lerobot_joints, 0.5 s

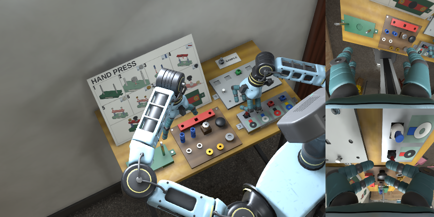R joints 28 48 -35 114 -111 86 57, 442 -169 45, 9 36 -93, -97 24 0, 21, tips 19 -18 109, 19 19 109, -19 18 109, -19 -18 109. L joints 106 36 -90 97 -76 97 -28, 465 121 244, 0 0 -100, 0 -100 0, 112, tips 19 66 131, 19 -66 131, -19 -66 131, -19 66 131. Torso joints 676. Base. Camera -139 514 1458, 47 -27 -84, -64 -77 -11
{"right_j1.pos": 28.0, "right_j2.pos": 48.3, "right_j3.pos": -34.8, "right_j4.pos": 113.7, "right_j5.pos": -111.5, "right_j6.pos": 85.7, "right_j7.pos": 57.0, "right_grip.pos": 18, "right_thumb_x.pos": 18.6, "right_thumb_y.pos": -18.2, "right_thumb_z.pos": 109.3, "right_index_x.pos": 18.6, "right_index_y.pos": 18.5, "right_index_z.pos": 109.0, "right_middle_x.pos": -18.6, "right_middle_y.pos": 17.8, "right_middle_z.pos": 108.7, "right_ring_x.pos": -18.6, "right_ring_y.pos": -18.1, "right_ring_z.pos": 109.0, "left_j1.pos": 106.3, "left_j2.pos": 36.0, "left_j3.pos": -90.3, "left_j4.pos": 97.4, "left_j5.pos": -75.7, "left_j6.pos": 97.4, "left_j7.pos": -27.6, "left_grip.pos": 100, "left_thumb_x.pos": 18.6, "left_thumb_y.pos": 66.1, "left_thumb_z.pos": 131.0, "left_index_x.pos": 18.6, "left_index_y.pos": -66.1, "left_index_z.pos": 131.0, "left_middle_x.pos": -18.6, "left_middle_y.pos": -66.1, "left_middle_z.pos": 131.0, "left_ring_x.pos": -18.6, "left_ring_y.pos": 66.1, "left_ring_z.pos": 131.0, "t1.pos": 675.9, "forward.pos": 0.0, "left.pos": 0.0, "turn_left.pos": 0.0}

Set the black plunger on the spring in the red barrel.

{"right_j1.pos": 37.6, "right_j2.pos": 44.9, "right_j3.pos": -34.5, "right_j4.pos": 87.1, "right_j5.pos": -107.7, "right_j6.pos": 85.8, "right_j7.pos": 36.5, "right_grip.pos": 18, "right_thumb_x.pos": 18.6, "right_thumb_y.pos": -18.1, "right_thumb_z.pos": 109.5, "right_index_x.pos": 18.6, "right_index_y.pos": 19.1, "right_index_z.pos": 108.9, "right_middle_x.pos": -18.6, "right_middle_y.pos": 18.0, "right_middle_z.pos": 108.7, "right_ring_x.pos": -18.6, "right_ring_y.pos": -18.7, "right_ring_z.pos": 109.3, "left_j1.pos": 106.3, "left_j2.pos": 36.0, "left_j3.pos": -90.3, "left_j4.pos": 97.5, "left_j5.pos": -75.7, "left_j6.pos": 97.4, "left_j7.pos": -27.6, "left_grip.pos": 100, "left_thumb_x.pos": 18.6, "left_thumb_y.pos": 66.1, "left_thumb_z.pos": 131.0, "left_index_x.pos": 18.6, "left_index_y.pos": -66.1, "left_index_z.pos": 131.0, "left_middle_x.pos": -18.6, "left_middle_y.pos": -66.1, "left_middle_z.pos": 131.0, "left_ring_x.pos": -18.6, "left_ring_y.pos": 66.1, "left_ring_z.pos": 131.0, "t1.pos": 675.9, "forward.pos": -0.1, "left.pos": 0.0, "turn_left.pos": 0.0}
